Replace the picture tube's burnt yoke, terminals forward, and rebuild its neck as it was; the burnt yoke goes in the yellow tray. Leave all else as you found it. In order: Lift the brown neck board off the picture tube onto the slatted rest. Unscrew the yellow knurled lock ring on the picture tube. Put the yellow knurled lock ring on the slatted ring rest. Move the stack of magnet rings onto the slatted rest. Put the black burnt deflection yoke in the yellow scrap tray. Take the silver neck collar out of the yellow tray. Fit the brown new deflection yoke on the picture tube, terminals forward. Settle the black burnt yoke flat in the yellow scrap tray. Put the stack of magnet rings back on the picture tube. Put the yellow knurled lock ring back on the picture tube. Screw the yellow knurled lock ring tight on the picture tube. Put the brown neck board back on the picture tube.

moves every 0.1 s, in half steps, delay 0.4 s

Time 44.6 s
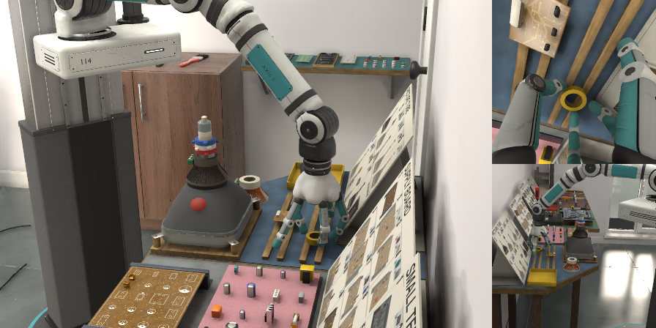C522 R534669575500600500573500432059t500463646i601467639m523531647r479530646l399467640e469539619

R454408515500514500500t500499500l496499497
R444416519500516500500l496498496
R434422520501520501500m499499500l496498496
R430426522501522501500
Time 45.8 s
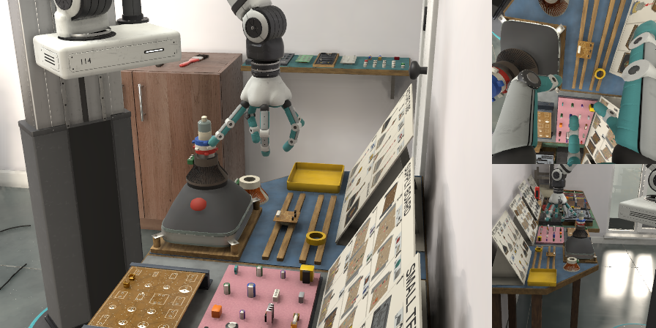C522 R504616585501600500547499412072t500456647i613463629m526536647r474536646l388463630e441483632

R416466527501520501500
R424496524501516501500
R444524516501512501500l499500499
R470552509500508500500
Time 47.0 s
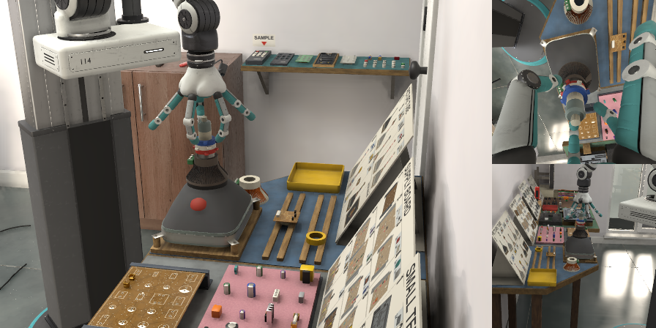C522 R473622595500600501520500402072t500456647i613463629m526536647r474536646l389464631e431476634

Rt500511500m493491500r507491500
R499498501t500502499m498498499r501498499
Rt500506498i498501502m496495498r503495498l501500501
Rt500502500i500500499m499498500r501499500l498499498
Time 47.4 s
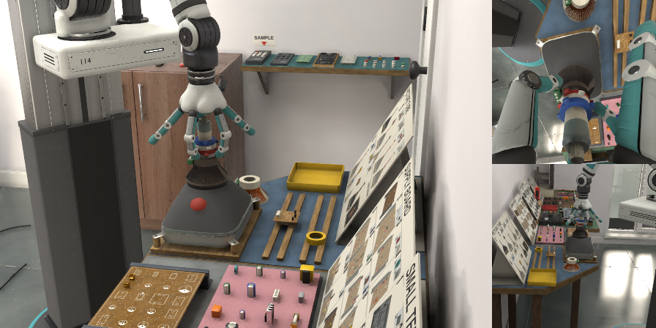C522 R473627595500600500520500402061t500462647i613463629m523531647r477531646l388464630e433478632

Rt500500501i500500499m500499500r500500501
Rt500502499i499500500m498497499r502497499l500500499
Rt500507497i496501504m496494497r504494497l504501504
Rt500509496m495493497r505493497l507503506
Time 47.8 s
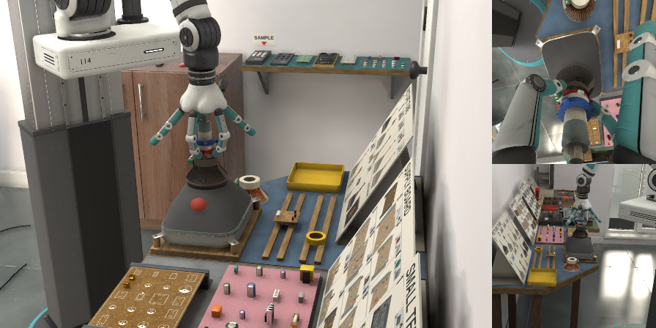C522 R473627595500600500520500402049t500468645i612464630m519527646r480527646l389464631e433478632

Rt500509496i494502505m495493497r505493497l507502506
Rt500508497i494502505r505494498l506502505
Ri494502505l506502505
R497494500i494502504
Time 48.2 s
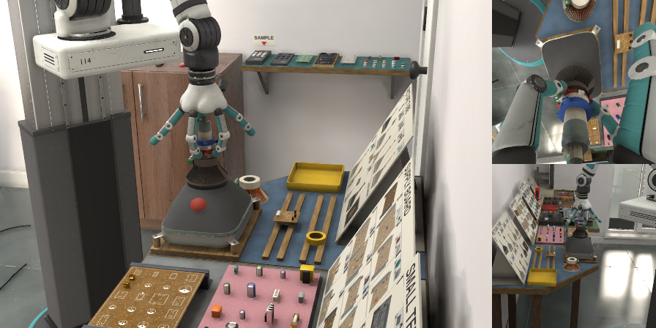C522 R473627595500600500520500402047t500469645i610464632m518525646r481526645l392465634e433478632

R497486500i494502504
R496476501500496500500i494502504
R496456501500492500500i493502504
R497430500500490500500
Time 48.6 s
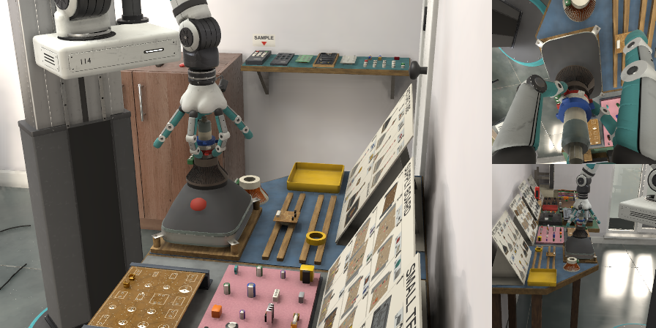C522 R473627595500600500520500402046t500469645i604466637m518525646r481526646l398467639e433478633

R497412500500486500500
R497404500500484500500i496502502
R510418496500484500500i496502502m494493497
R530444488500484500500
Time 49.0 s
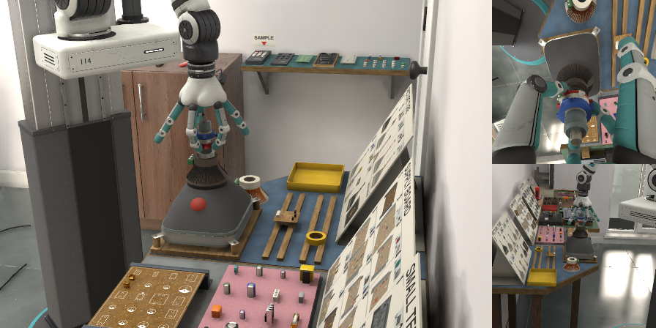C522 R473617595500600500525500403046t500469645i595469642m518525646r481526646l400468640e428473638

R555476479500484500500
R577506474500484500500
R586530472500482500500
R582550473500482500500
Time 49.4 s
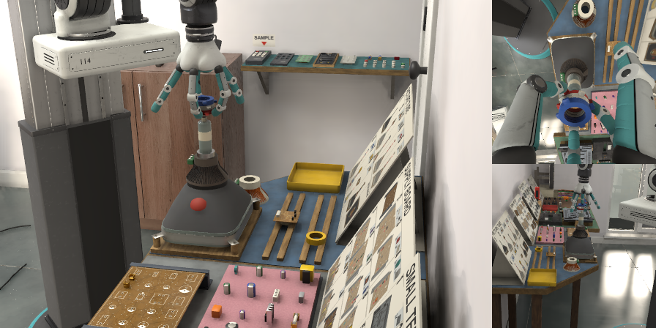C522 R475601594500600500536500407046t500469645i591471644m518525646r481526646l400468640e421468645

R576562473501482499500
R574566474500482497500
R574566474499482499500
R574564474499482499500
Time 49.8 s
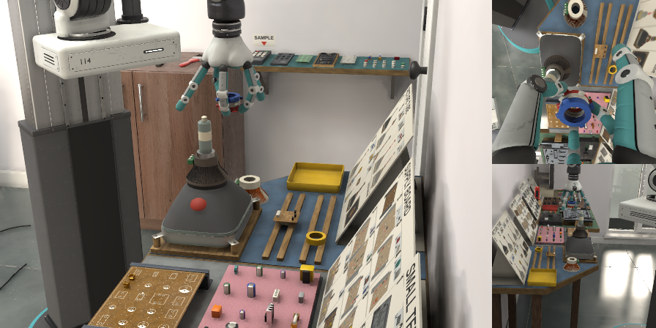C522 R495606588499600500549501413046t500469645i590471645m518525646r481526646l400468640e435477637

R576564476499482499500
R573566476500482497500
R570570476499484496500
R562578478497486497500
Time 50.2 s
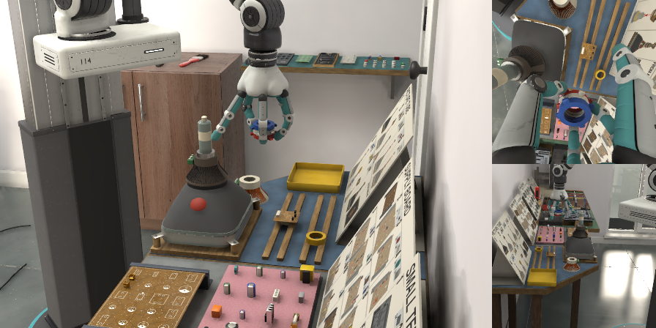C522 R512621582499600501561501421046t500469645i590471645m518525646r481526646l400468640e450492628

R549582485499488499500
R531584490500492497500
R513570493
R503548497499498499500
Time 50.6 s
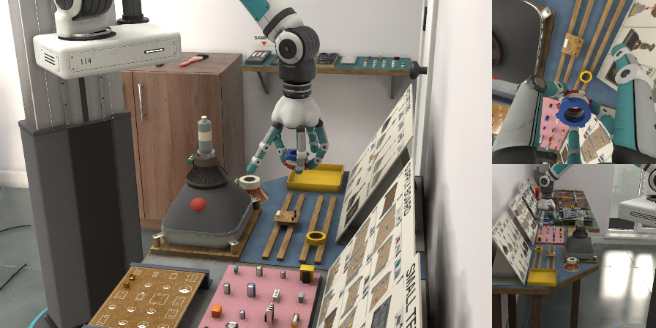C522 R527634577499600501569501428046t500469645i590471645m518525646r481526646l400468640e462512623

R499524499
hold
hold
Ri499500500r506494497
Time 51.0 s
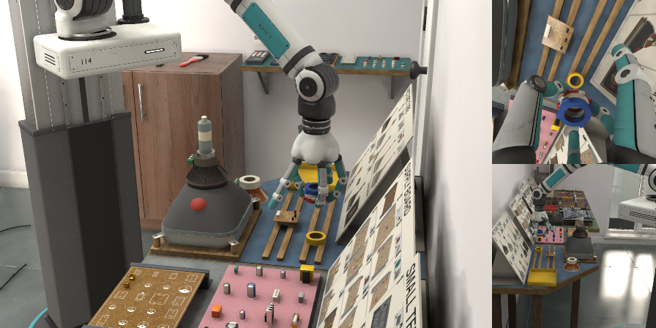C522 R533651575499600501573501432046t500469645i590471645m518525646r481526646l400468640e466527620

hold
hold
R499506501
R499516501
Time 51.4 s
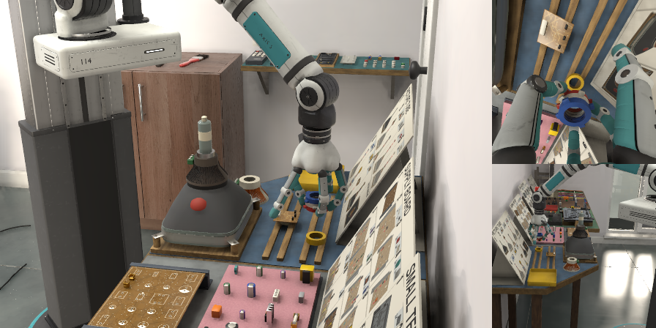C522 R533654575500600500573500432046t500469645i590471645m518525646r481526646l400468640e467527620

R499532501
R499546501
R499554501
R499550501
R499536501499500499500
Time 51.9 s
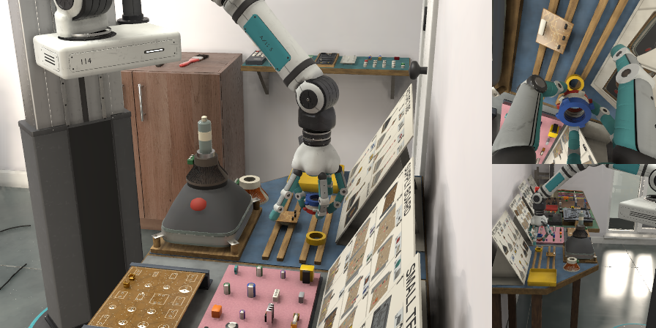C522 R533657575500600500573501432046t500469645i589471645m518525646r481526646l400468640e467531620

R499522501t500506498m496495498r504495498
R497510500t500502499m499498499r501498499
Rt500499500m500501500r500501500
Rm500501500r500501500
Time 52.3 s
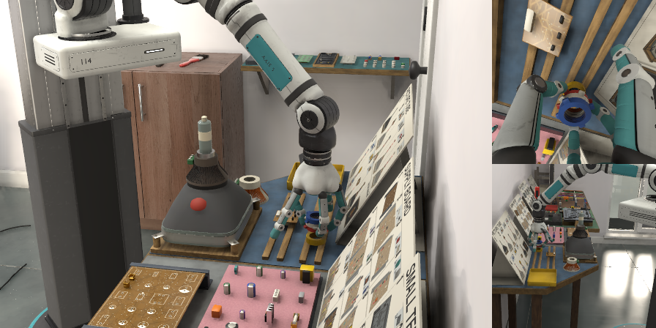C522 R533668576499600500573501432046t500469645i589471645m518525646r481526646l400468640e469540619

Rt500499500m500501500r499501500
Rm500501500r499501500
Rt500497500i502499499m502503500r498503500l499500499
Rt500493500i509497495m505507500r496506500l495498496
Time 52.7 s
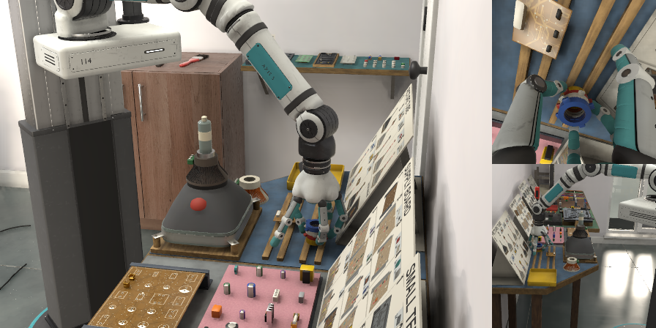C522 R533671575500600500573500432050t500467646i589471645m519526646r480527646l400468640e469541619

Rt500491500i513496493m506508500r495507500l493498494
Rt500493501i517495489l491497493
Ri514495490l492497493
R499498501i510497492m502503501l493498494
Ri506498495m502503501
Ri504499497l496499496
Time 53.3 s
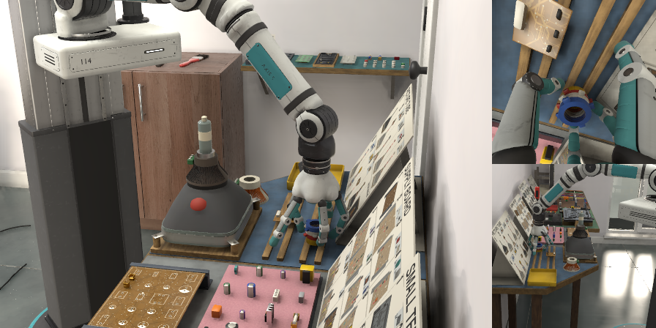C522 R533671575500600500573500432064t500460646i598468640m523532646r477532646l396466636e469541619

Ri503499498m502503501
R499496501m503503501
R497486500
R497470500l497499497
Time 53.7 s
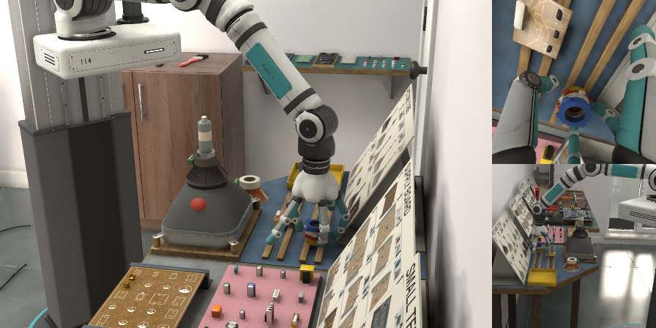C522 R533671575500600500573500432069t500457647i612464630m524534646r475534646l390464632e469541619

R497446500m500500499
R496422501m499499500l496499496
R487406504500504500500
R474402508500508500500m499499500
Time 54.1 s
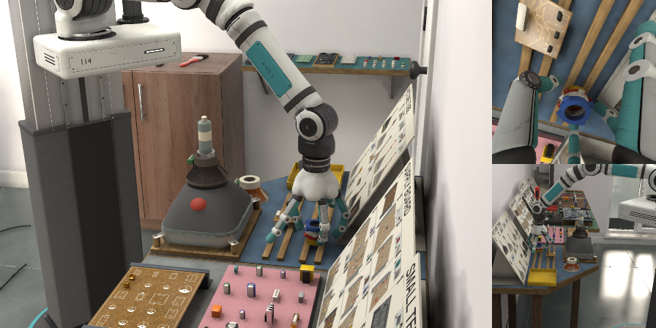C522 R533668575500600500573500432071t500457647i613463629m527537647r475534646l390464632e468539619

R459404511501514501500
R447410517501518501500
R437418520500520500500
R430424522500522500500
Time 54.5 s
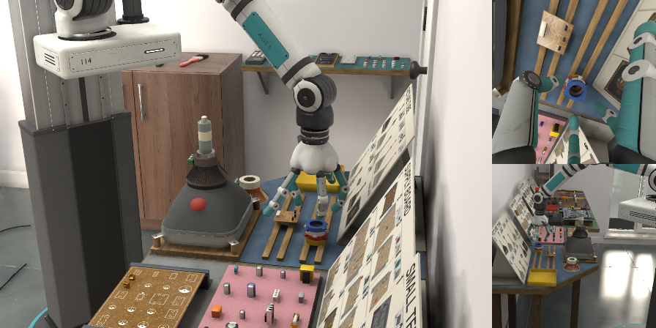C522 R531649576501600499571499430070t500457647i613464629m526536647r475534646l389464631e465521621

R427426521501524501500
R427426521501524501500
R427426521501524501500
R428426523501524501500
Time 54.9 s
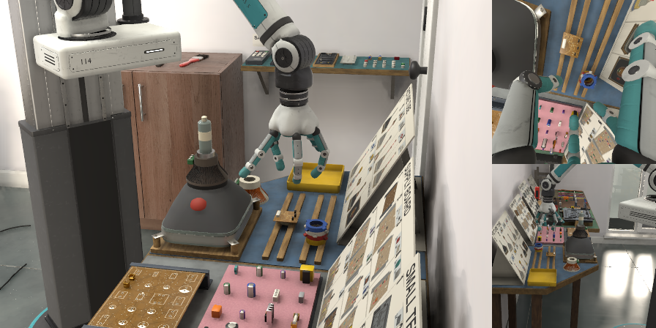C522 R516629581501600499558499418070t500457647i613464629m526535647r475534646l389464631e455500625

R428426523501524501500
R427426521501524501500
R423432523501524501500
R420442525501524501500
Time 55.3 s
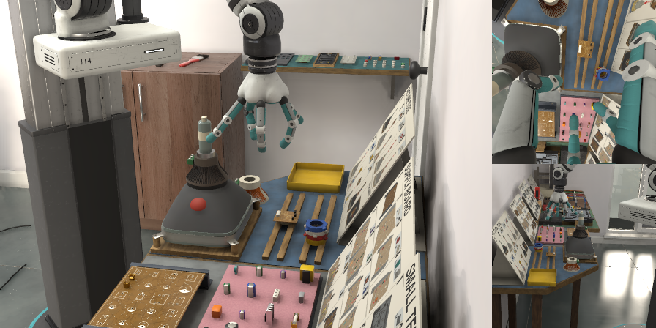C522 R500613586501600499542499409070t500457647i613464629m526535647r475534646l389464631e442483632

R418468524501522501500
R424496524501520501500t500502500m499498500l498499498
R446528515501514501500t500503499m498498499r501499500
R471554507t500508498i498501502m496494498r503495499l500499500
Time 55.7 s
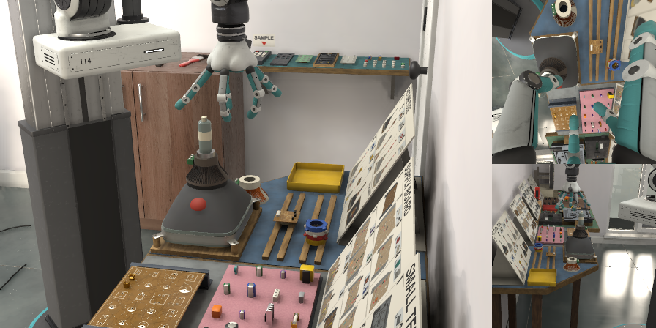C522 R483599591501600500525499403070t500457647i613464629m526535647r475534646l389464631e426471641

R487578504500502500500t500501500i500500499m500499500r500500501l498499498
R494592500t500498501i500500499m500500501r500500501
R497592500t500496501i501499499m501502501
R497580500
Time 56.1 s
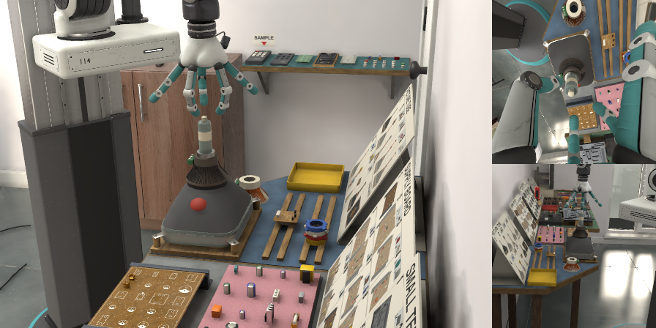C522 R474605594500600500516500401065t500461646i613464629m524533646r476533646l389464631e423469642

R496556501
R496532501t500502500m499498500r502498500
R497514503t500506500m497495500r504495500
R499506501500500500500t500509500m495493500r505493500
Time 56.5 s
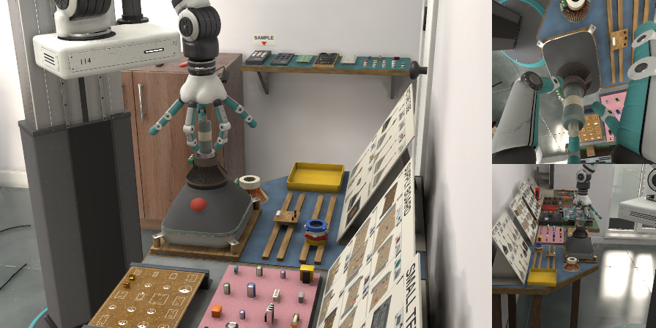C522 R474625594500600500516500401066t500459647i613463629m524533647r476534647l387463629e433478633

Rt500511500m493491500r506491500
R497498500t500503499m498497499r502497499
Rt500508497i498501502m495493497r505493497l503501502
Rt500515493i495502504m492489494r509488494l505502505
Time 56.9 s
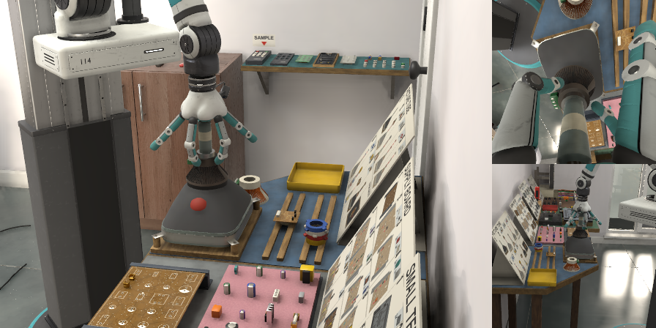C522 R474630594500600500516500401057t500464647i613463629m522530647r479530647l387463629e435480630

Rt500519491i493503506m490486493r511486492l506502505
Ri494502505r510486493l506502505
Rt500518492i494502505m490486493r510485493l507502506
Ri494502505l505502504
R497496500i494502504
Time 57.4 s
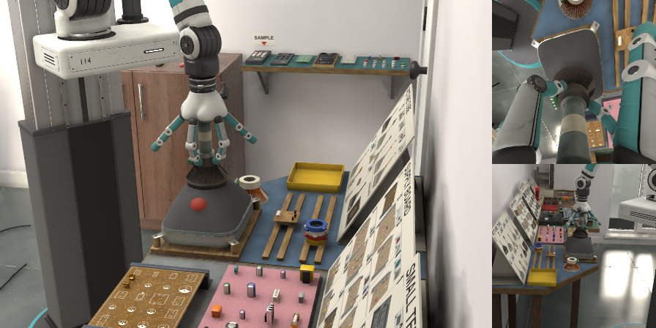C522 R474631594500600500516500401047t500469646i609464632m519526646r481526646l390464632e435480630

R497484500i494502504l502501501
R497468500
R497442500i494502503r510486493l501500501
R496418501l504501502
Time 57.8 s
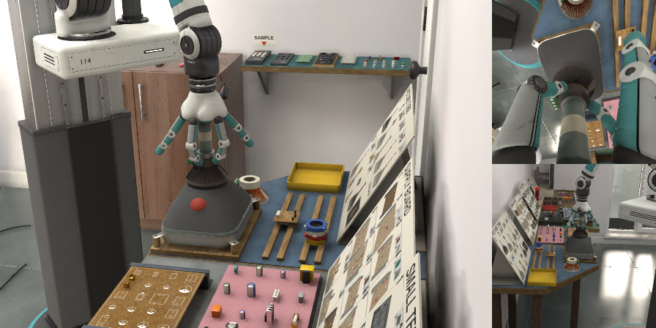C522 R474631594500600500516500401046t500469646i603467638m519525646r482526646l399467639e435480630

R497400500
R497394500i495501502l503501502
R497394500i495501502l504501502
R500400503
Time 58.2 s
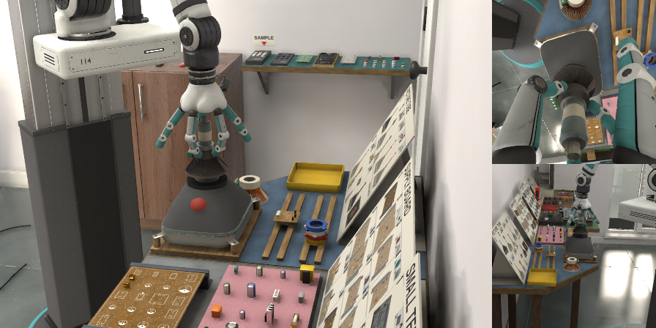C522 R474621594500600500516500401046t500469646i596469642m519525646r481526646l400468640e429474636

R510420510l502501501
R522444523l502501501
R541474544
R557500561
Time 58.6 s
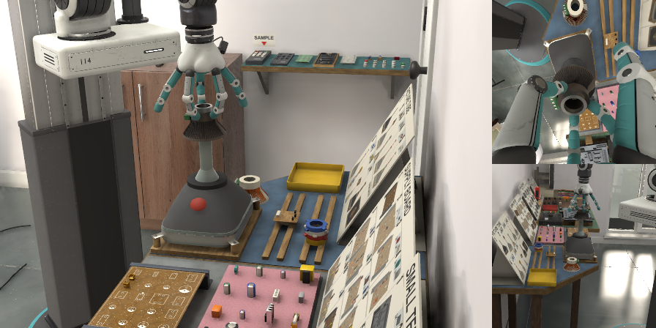C522 R473599594500600500516500401046t500469646i590470644m519525646r482526646l405469643e417466647

R564524569l502501501
R563540570
R560548567
R559550566
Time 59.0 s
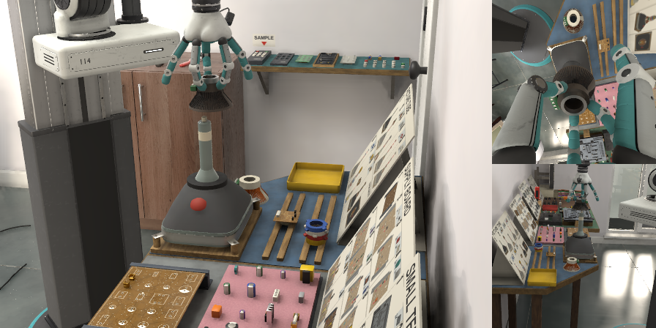C522 R483590603500600500516500401046t500469646i589471645m519525646r482526646l408470644e418465652

R559552566
R559552566
R561552566
R561552566
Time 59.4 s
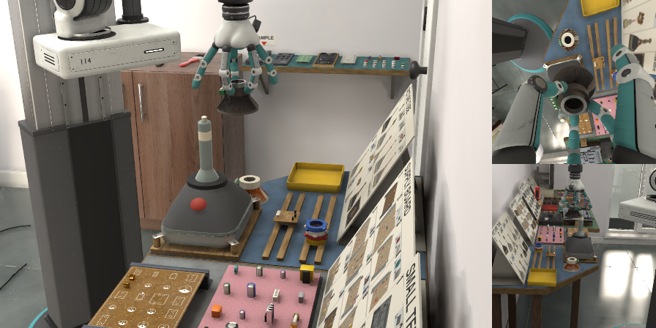C522 R495599617499600500516500401046t500469646i589471645m519525646r482526646l409471645e429469652

R559550566
R559550566
R560550564
R560550564
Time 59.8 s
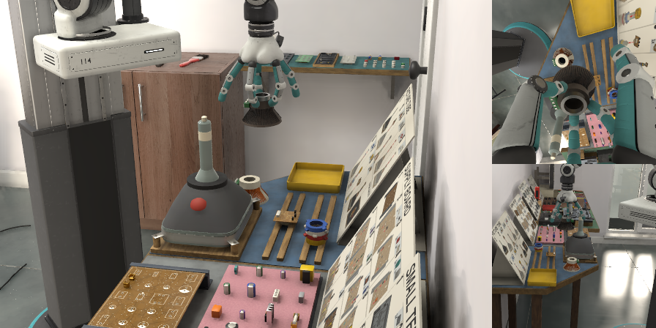C522 R509611631499600500516500401046t500469646i589471645m519525646r482526646l409471645e443477654

R560550564
R559552566
R557556564
R555560559
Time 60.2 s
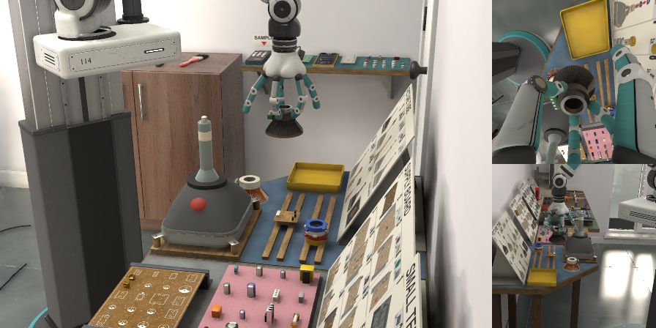C522 R523623646499600500516500401046t500469646i589471645m519525646r482526646l409471645e457487658

R542574545m489487494r509485493l502500500
R529586534
R515588519
R507580507
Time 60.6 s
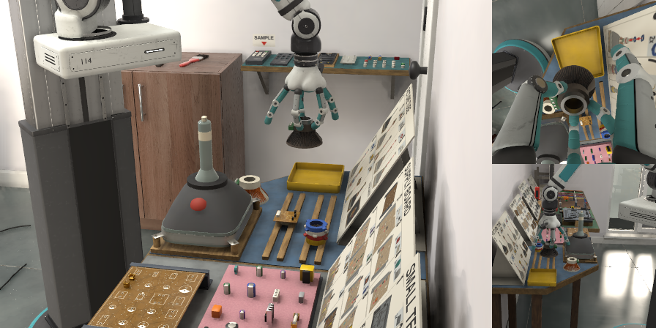C522 R538638662499600500516500401046t500469646i589471645m519525646r482526646l409471645e469500665

R500556500
R497534500t500514494m493490495r508489495
R497516500t500505498m498497498r503496498
Rt500499500m501500500r500501500
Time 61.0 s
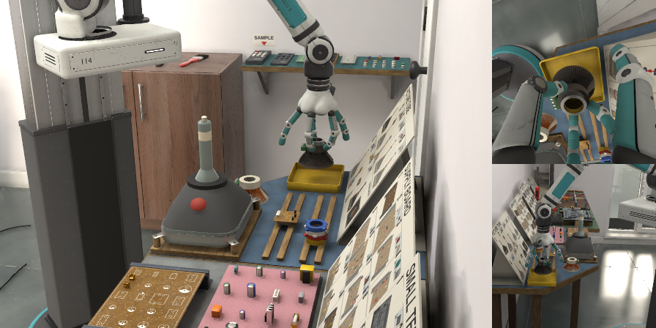C522 R543656667499600500516500401046t500469646i589471645m518525646r481525646l411471645e478516667

Rm500501500
R497498500m500501500r500501500
Rt500500499m500501500r500501500
Rt500497500i502500499m502503500r498502500l499500499
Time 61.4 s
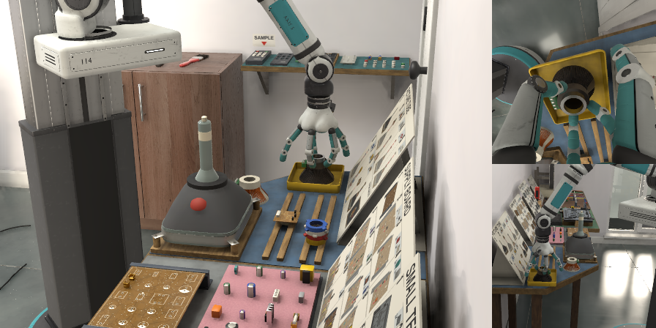C522 R543663667500600500516500401048t500468646i589471645m518526646r480526647l411471645e479520667

Rr498503500
Rt500497500
Ri510497495m501501500l491497496
Rt500499500i515495491m501501500l484495491
R497496500
R497490500i512496491l486495490
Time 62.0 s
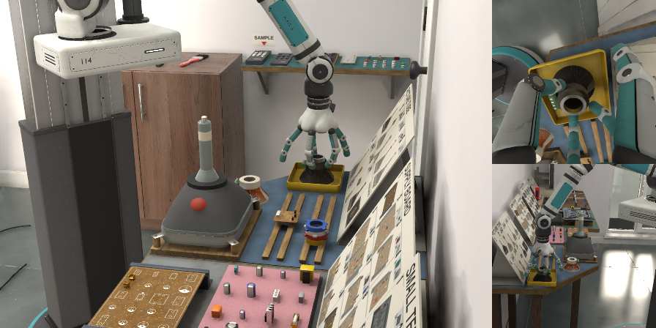C522 R543663667500600500516500401056t500464646i590471644m521529647r478529647l411471644e479520667

R497482500t500501501i511496492m499498500r502498500l489496491
R496484501t500504501m497495500r504495500
R496490501t500508500m495492500r506493500
Rt500510500m494491500r507491500
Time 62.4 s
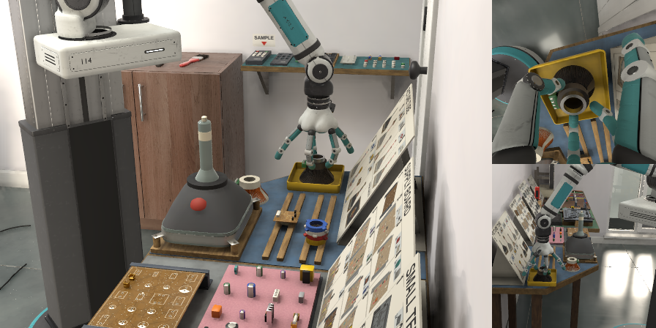C522 R543662667500600500516500401058t500463646i605466636m521530647r478530647l395466635e479520667

Rt500506500m497495500r504495500
Rt500505500m497496500r503496500
Rt500504498i500500501m497497498r503496498l500500501
Rt500507497i496501503m496494497r504494497l503501503
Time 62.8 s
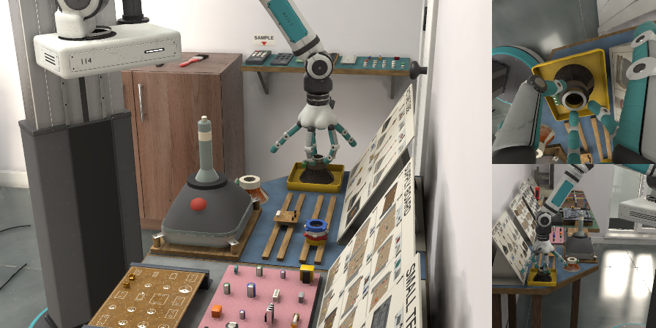C522 R543660667500600500516500401043t500470647i612463629m517524647r483524647l388463629e478518667

Rt500509496i494502505m494492496r506492496l506502505
Rt500508497i492503507m495493497r505493497l508503507
Rt500509496i494502505m494492496r505493496l507502506
Ri496501503l504502503
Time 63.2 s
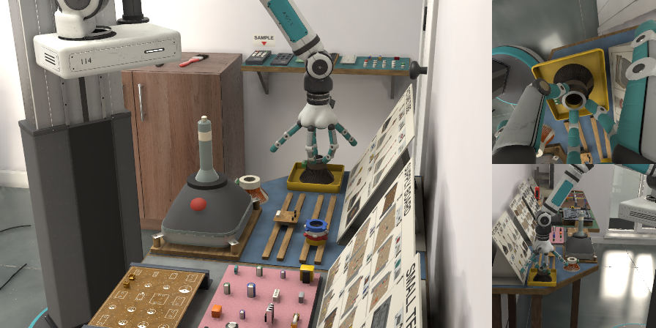C522 R543660667500600500516500401037t500474646i613463629m516522647r484521647l387463629e478518667

Rl502501502
R499496501i498501501l502501501
R497488500l503501502
R497474500
R493450496l504501502
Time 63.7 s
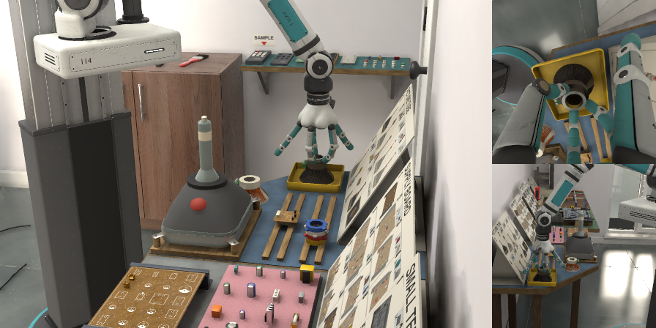C522 R543660667500600500516500401037t500474646i601467639m516522647r484521647l399467639e478518667

R485432492
R465438480
R444456470500502500500l504501502
R428476458
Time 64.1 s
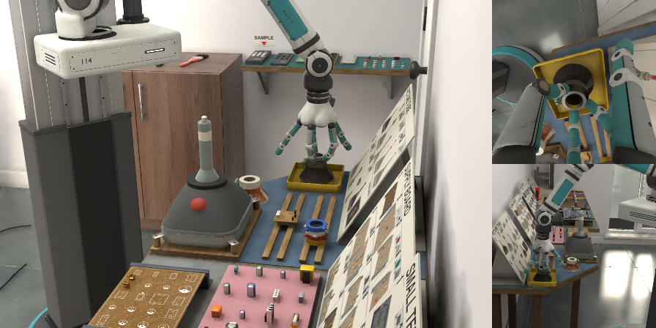C522 R543657667500600500516500401037t500474646i595469643m516522647r485521647l401468641e477514667

R420490452l505501502
R413500450499502501500
R413500450m495493497l503501501
R414500449500502500500
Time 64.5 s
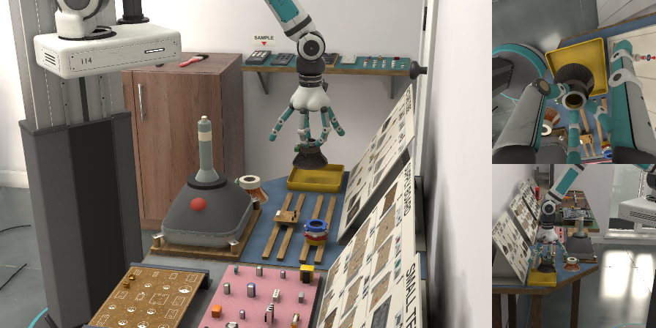C522 R534646661501600500515500401035t500475646i595469643m515521647r485520646l406469643e470501663

R415498450
R420498455499502501500
R431498461t500507497m496494497r504495498
R453498473t500506497m497495497r503495498
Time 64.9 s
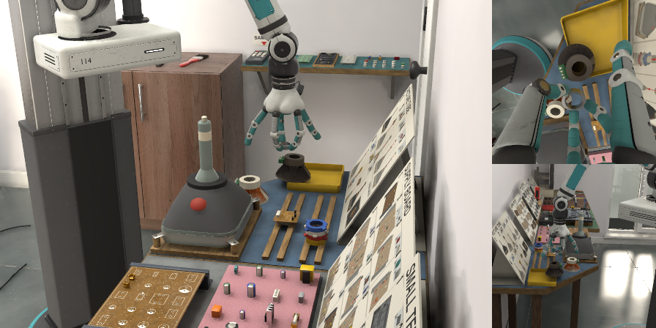C522 R515646650501600500514500401035t500475646i595469643m515521647r485520646l410470644e463494657

R469498485t500505498m497495498r503496499
R485498492
Ri505498496r503496498l499500500
R499498501
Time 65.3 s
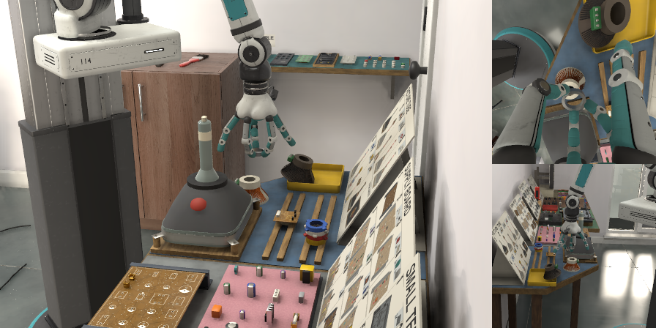C522 R500646641500600500513500401035t500475646i595469643m515521647r485520646l410471645e459490651

hold
hold
hold
R497512500
